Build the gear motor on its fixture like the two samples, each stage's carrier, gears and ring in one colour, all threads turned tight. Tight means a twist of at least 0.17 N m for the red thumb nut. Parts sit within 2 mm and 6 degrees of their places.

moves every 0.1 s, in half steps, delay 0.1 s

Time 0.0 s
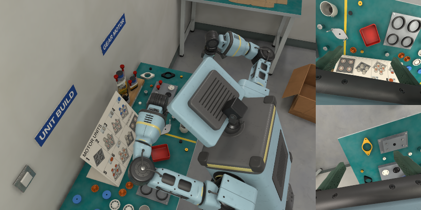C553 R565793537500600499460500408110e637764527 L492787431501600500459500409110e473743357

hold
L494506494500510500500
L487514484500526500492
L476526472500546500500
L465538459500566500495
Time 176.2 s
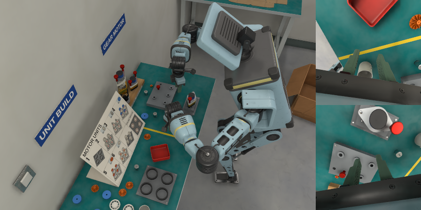C553 R519817522502600500541499409035e543770594 L510828450501600500436500577040e541771380

R462512532500408500503
R460512534500406500500
R463512533499406502500
R462514535499406502500
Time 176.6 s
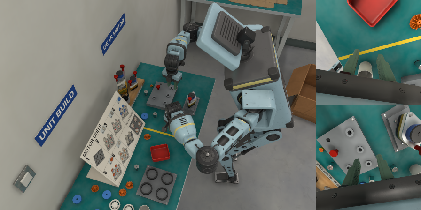C553 R510819529502600500591499458038e545771597 L510828450501600500436501577040e541771380

R463514533500408500500e505498511
R462514532500406500500e503496507
R462514532500408500500e504500508
R463518533500408500500e502504504
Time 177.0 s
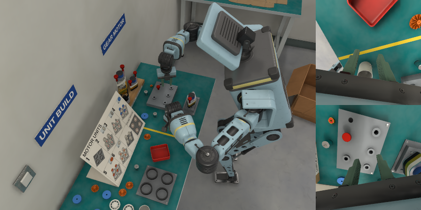C553 R502823536501600500596499527038e545771599 L510828450501600500436500577040e541771380

R463522533498408499503e502504504
R464524531498412499500
R467526528499418502500
R476530522499438502500
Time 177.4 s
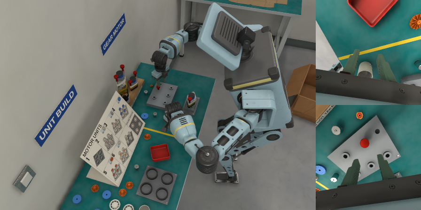C553 R494827544502600500558499581041e546773599 L510828450501600500436501577040e541771380

R484528516500462500500
R493518507502482501500
R498506499502494501500
hold
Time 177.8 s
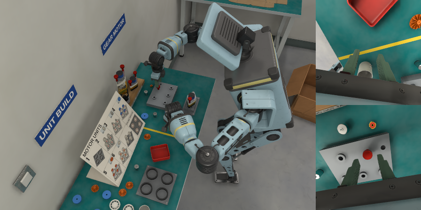C553 R491832546501600501536499593041e546774599 L510828450501600500436501577040e541771380

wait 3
R499500502
R499498502
hold
hold
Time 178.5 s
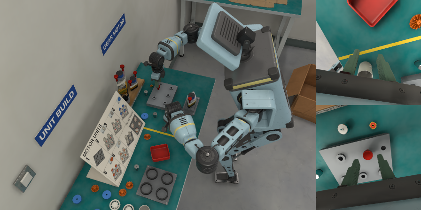C553 R491832546501600501536499593041e546774599 L510828450501600500436501577040e541771380

hold
R500506500498486499500
R498512499498472499500
R497520501500466500500
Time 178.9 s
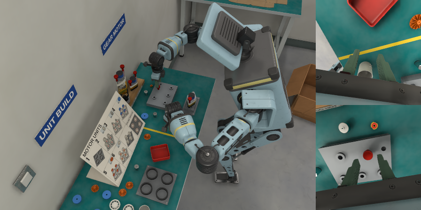C553 R491833546502600500526500597041e546775599 L510828450501600500436501577040e541771380

R497528501500468500500
R498528499500480500500
R498524499
R500514500e500500500
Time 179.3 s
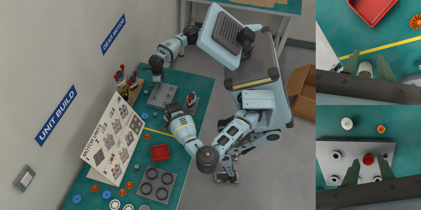C553 R490839546502600500510499599041e546778598 L510828450501600500436501577040e541771380

hold
R500500500
hold
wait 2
R500500500500500500480
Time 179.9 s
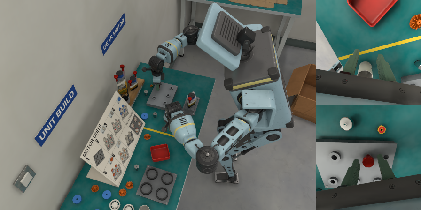C553 R490840546502600500510499599041e546777598 L510828450501600500436501577040e541771380

hold
hold
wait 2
R500500500500500500496
R500488500
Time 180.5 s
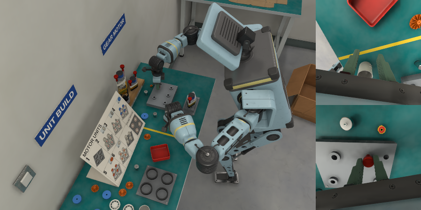C553 R490840547502600500510499599024e546777598 L510828450501600500436501577040e541771380

R500466500
R504438498499498502500
R509414497500494500500
R529410488500478500500
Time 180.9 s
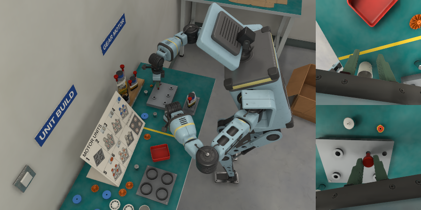C553 R491830546501600500509500600024e546772599 L510828450501600500436501577040e541771380

R562420476500456500500e508458520
R587438467501440498500e512466522
R597454464501434498500e511476519
R602464460499430497500e507484512
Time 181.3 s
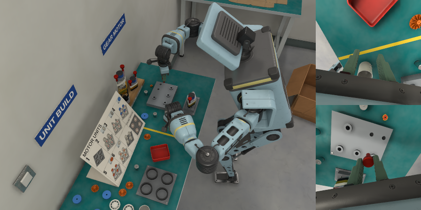C553 R505814540501600501474500597024e548764604 L510828450501600500436500577040e541771380

R604466459498426499500e504486508
R604470459498428499500e499488497
R602474460499430497500e495488489
R596482461501432498500e491488484
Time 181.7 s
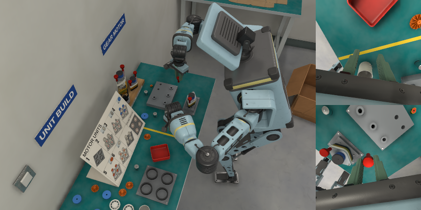C553 R528806531501600500428500569024e548761604 L510828450501600500436500577040e541771380

R592496463501434498500
R568522474498452499500
R533554486498476499500
R508564496
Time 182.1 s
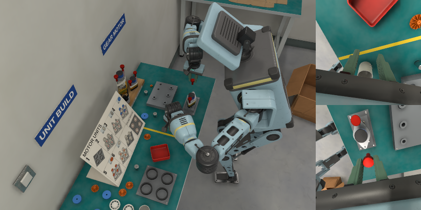C553 R545808525501600500406500534024e546764601 L511828450501600500436500577040e541771380

R501556498
R500536500500500500500
R500516500
hold
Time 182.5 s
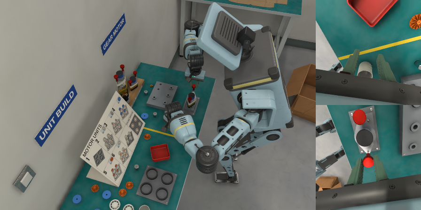C553 R545818525501600500406501533024e546769601 L510828450501600500436501577040e541771380

hold
R501508498
R502518497
R501520498
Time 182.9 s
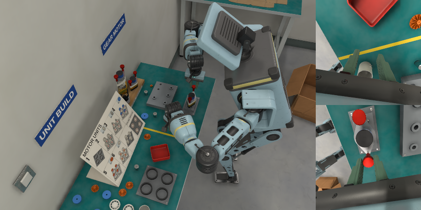C553 R545820524501600500406501533024e546771601 L510828450501600500436500577040e541771380

R500516500500508500500
R500508500500548500500
R500504500500590500500e500502500
R500504500500610500500
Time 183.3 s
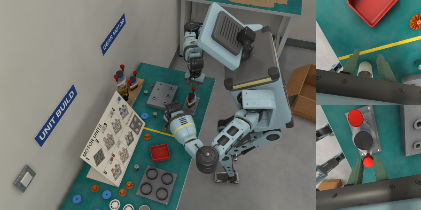C553 R545822524501600500417501555024e546772601 L510828450501600500436500577040e541771380

R500504500500612500500
R500504500500614500500
R500504500500614500500e500502500
R500504500500612500500
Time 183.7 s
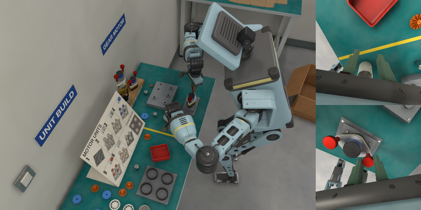C553 R545822524501600500486500599024e546773601 L510828450501600500436501577040e541771380

R500504500500612500500
R500504500500614500500
R500504500500614500500
R500504500500614500500e501504496
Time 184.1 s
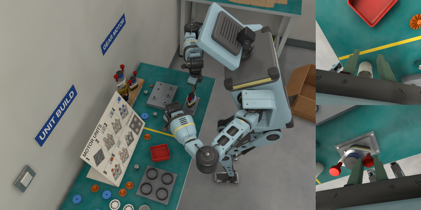C553 R545822524501600500565499576024e547774601 L511828450501600500436501577040e541771380

R500504500500612500500
R500504500500614500500
R500504500500616500500
R500504500500614500500e499502497
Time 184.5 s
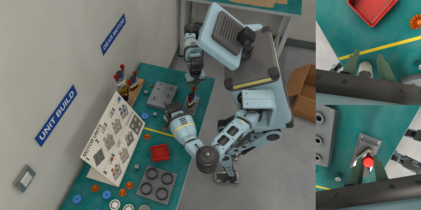C553 R545822524501600500600499501024e547775601 L510828450501600500436500577040e541771380

R500504500500614500500
R500504500500614500500
R498504499500614500500
R498504499500612500500
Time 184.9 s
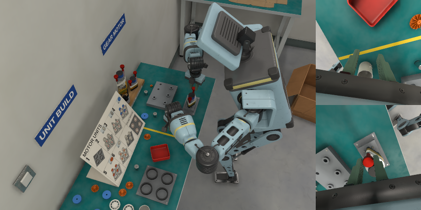C553 R546822524501600500566499425024e547776600 L511828450501600500436501577040e541771380

R500504500500614500500e501504498
R500502500500616500500
R500502500500616500500
R500502500500614500500
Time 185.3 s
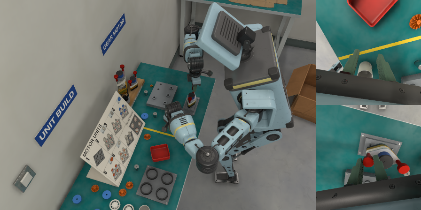C553 R546822524501600500487500401024e547778600 L510828450501600500436500577040e541771380

R500502500500612500500
R500502500500610500500e499504497
R500502500500576500500
R500502500500530500500
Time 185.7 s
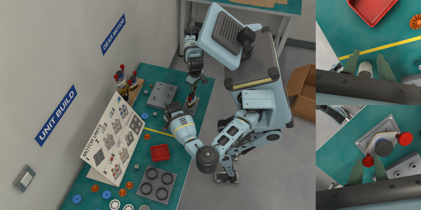C553 R546822524501600500420501441024e547779600 L510828450501600500436501577040e541771380

hold
hold
R500502500501500498510
R500502500501500498508
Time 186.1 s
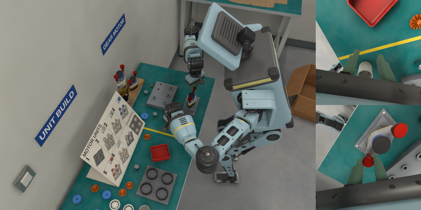C553 R546822524501600500416501446024e547779600 L510828450501600500436500577040e541771380

hold
hold
R500500500500482500500
R500500500500438500500
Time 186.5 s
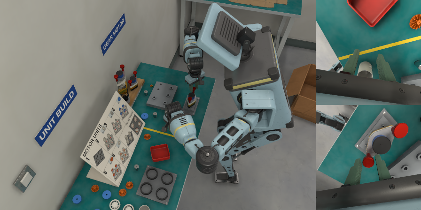C553 R546823524502600500417502444032e547779600 L510828450501600500436501577040e541771380

R500500500499402502500
R500500500500388500500
R500500500500386500500e499488502
R500500500498386499500
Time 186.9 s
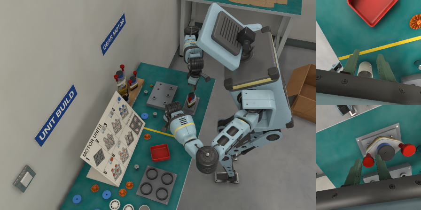C553 R546823524501600501475501403032e547778600 L510828450501600500436501577040e541771380

R500500500498384499500
R500500500500386500500
R500500500500386500500
R500500500500386500500e499488502
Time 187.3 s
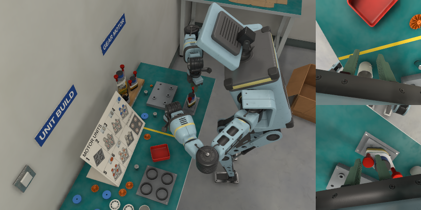C553 R546823524501600500557499418032e547777600 L510828450501600500436501577040e541771380

R499500502500384500500
R500500500500384500500
R500500500500388500500
R500500500500386500500
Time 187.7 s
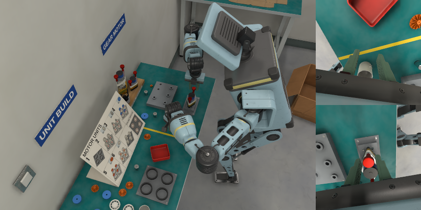C553 R545823524501600500600499492032e547775601 L510828450501600500436501577040e541771380

R500500500500384500500
R500500500500384500500e499488502
R500500500500386500500
R502500501500386500500
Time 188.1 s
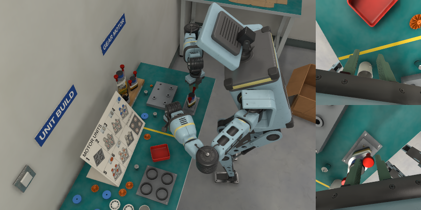C553 R545823524501600500570499571032e546773601 L510828450501600500436501577040e541771380

R502500501498386499500
R500500500498386499500
R500500500500386500500
R500500500500386500500e499490497
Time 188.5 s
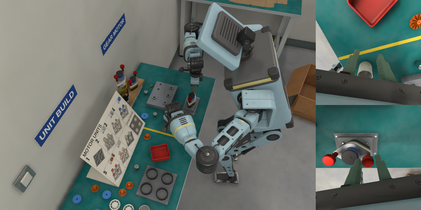C553 R546823524502600500491500600032e547773601 L510828450501600500436501577040e541771380

R500500500500386500500
R500500500500386500500
R500502500500402500487
R500500500500448500500
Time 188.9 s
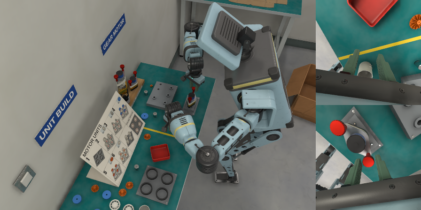C553 R546823524501600500420501559030e546772601 L510828450501600500436501577040e541771380

hold
hold
R500500500500518500500
R500500500500562500500
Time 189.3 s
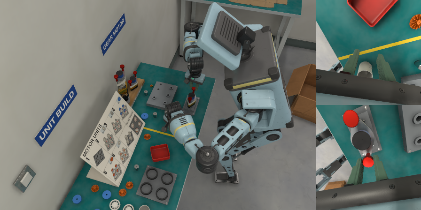C553 R546823524501600501413501549024e547772601 L510828450501600500436501577040e541771380

R500500500500598500500e500498500
R500500500500610500500
R500500500500610500500
R500500500502612501500
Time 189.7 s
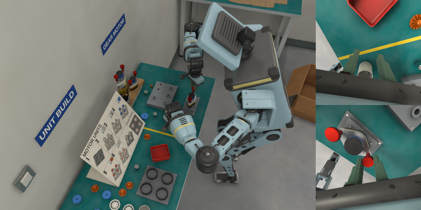C553 R546823524502600500467501594024e547773601 L510828450501600500436501577040e541771380

R500500500502612501500
R499500502502612501500e500500500
R499500502500612500500
R499500502500612500500
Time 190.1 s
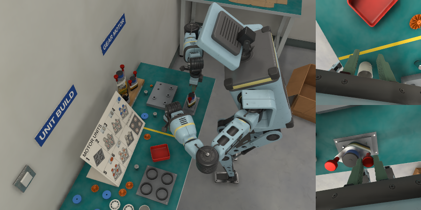C553 R546823524501600500548499587024e547774601 L510828450501600500436500577040e541771380

R500500500501612498500
R502500501503612499500e498500499
R502500501502612501500
R502500501500614500500
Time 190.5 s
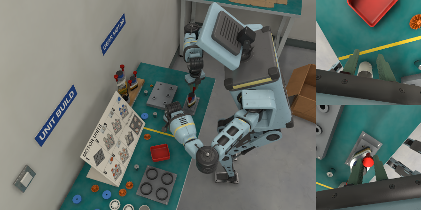C553 R546823524501600500598499521024e547775601 L510828450501600500436501577040e541771380

R502500501500614500500
R502500501500612500500e500504500
R502500501501612498500
R502500501501612498500
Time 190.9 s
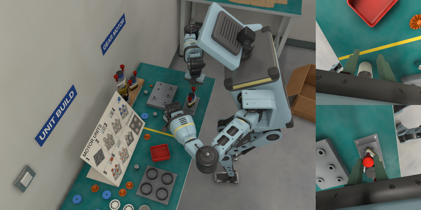C553 R545823524501600500580499440024e547776601 L510828450501600500436501577040e541771380

R502500501500612500500
R502500501500612500500e500502500
R503500499500614500500
R503500499500610500500
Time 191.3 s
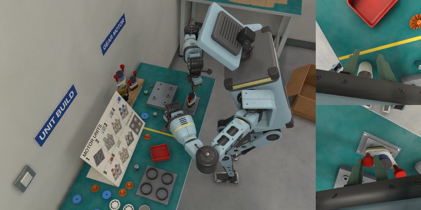C553 R545823524501600500507500400024e547778601 L510828450501600500436501577040e541771380

R503500499501610498500
R503500499501612498500
R503500499500612500500e501504498
R503500499500600500500
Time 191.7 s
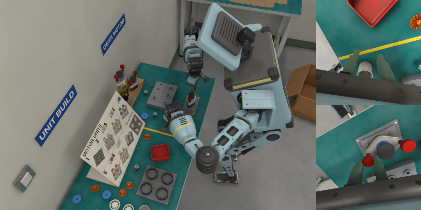C553 R545823525501600500429501429024e547779600 L510828450501600500436501577040e541771380

R501500498501560498500
hold
hold
R502500497498500499510
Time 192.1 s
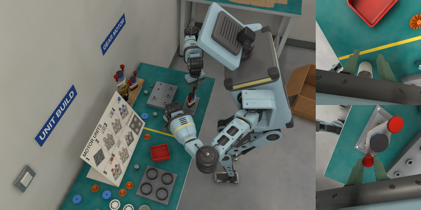C553 R545823525501600501408501460024e547780600 L510828450501600500436501577040e541771380

R502500497498500499508
R500500500500498500500
R500500500500468500500e497470505
R500500500500424500500
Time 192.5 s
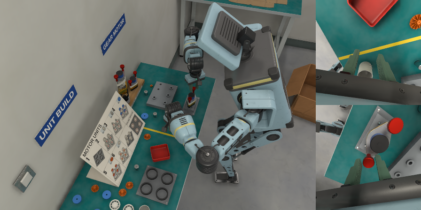C553 R546823524501600500410501457032e547778600 L510828450501600500436501577040e541771380

R500500500500396500500e498478503
R500500500500390500500
R500498500500388500500
R500500500498388499500
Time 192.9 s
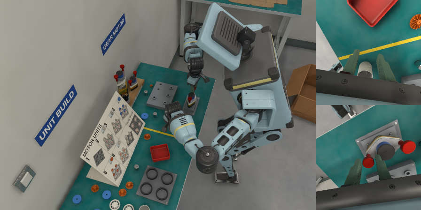C553 R546823524501600500465501406032e547774601 L510828450501600500436501577040e541771380

R500500500498388499500
R500500500500388500500e500490500
R500500500500388500500
R500500500500386500500
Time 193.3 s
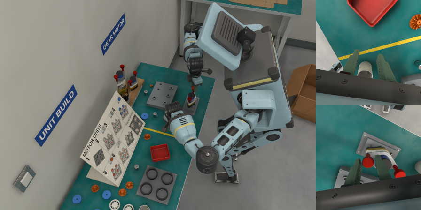C553 R546823524501600500548499412032e547773601 L510828450501600500436500577040e541771380

R500502500500388500500
R500500500500388500500
R500500500500388500500e498490499
R500498500500388500500
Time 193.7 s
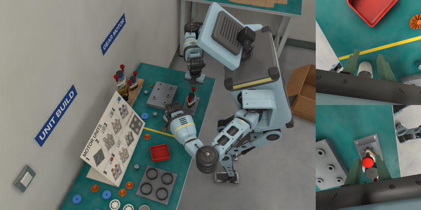C553 R546823524502600500598499478032e547772601 L510828450501600500436501577040e541771380

R500498500500388500500
R500500500500388500500
R500500500500388500500
R500500500500388500500e499492502
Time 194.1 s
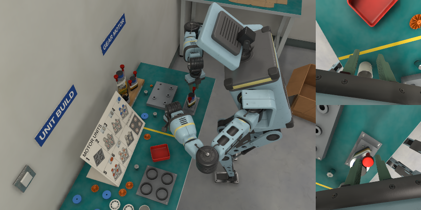C553 R546823524501600500581499559032e546772601 L510828450501600500436501577040e541771380

R500500500500388500500
R500500500498388499500
R500500500498388499500
R500500500500386500500
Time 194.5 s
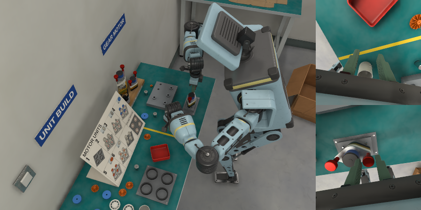C553 R546823524502600500509500600032e546771601 L510828450501600500436501577040e541771380

R500500500500386500500e500490500
R500500500500390500500
R499500502500390500500
R500500500498408499487
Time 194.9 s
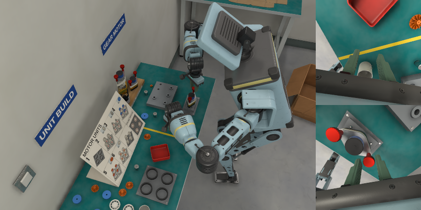C553 R546823524501600501431501572032e546770601 L510828450501600500436500577040e541771380

R500498500498454499500
R500500500500488500500
hold
R500500500500522500500
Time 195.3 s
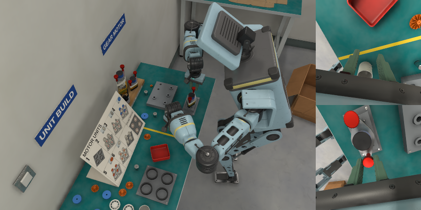C553 R545823524502600500412501547024e547770601 L510828450501600500436501577040e541771380

R500500500500568500500
R501500498502600501500e498498499
R503500499502610501500
R501500498502612501500
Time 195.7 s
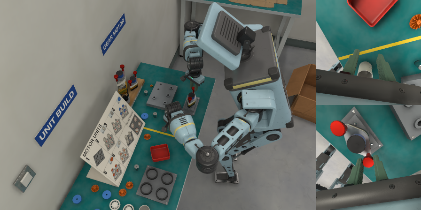C553 R545823524501600500448501586024e547770601 L510828450501600500436501577040e541771380

R500500500500614500500
R500502500500612500500e500500500
R500500500500612500500
R503500499503612499500
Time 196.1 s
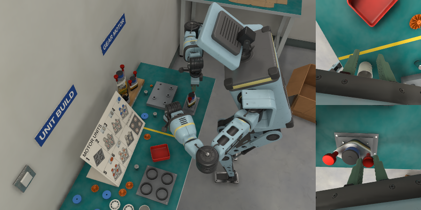C553 R545823524501600500531500595024e547771601 L510828450501600500436501577040e541771380

R503500499501612498500
R501500498501612498500e498502499
R501500498500612500500
R501500498500612500500
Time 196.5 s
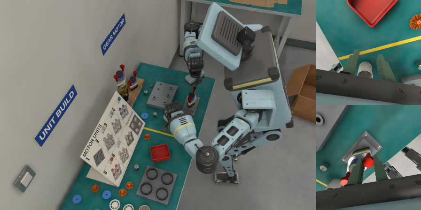C553 R545823524501600500592499539024e546772601 L510828450501600500436501577040e541771380

R501500498500612500500
R501500498500612500500e500500500
R501500498500614500500
R501500498500614500500
